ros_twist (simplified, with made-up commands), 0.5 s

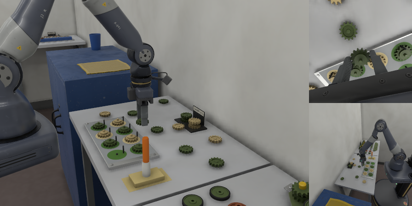R 448 -103 862, 0 0 -100, -39 -92 0, 42. Base. Camera -113 -849 1275, 59 72 -36, 77 -64 -1

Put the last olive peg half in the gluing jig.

twist: {linear: {x: -0.202, y: -0.087, z: 0.008}, angular: {x: 0.01, y: -0.01, z: -0.13}}
gripper: {position: 0.032}
cmd_vel: {linear: {x: 0.000, y: 0.000}, angular: {z: 0.000}}
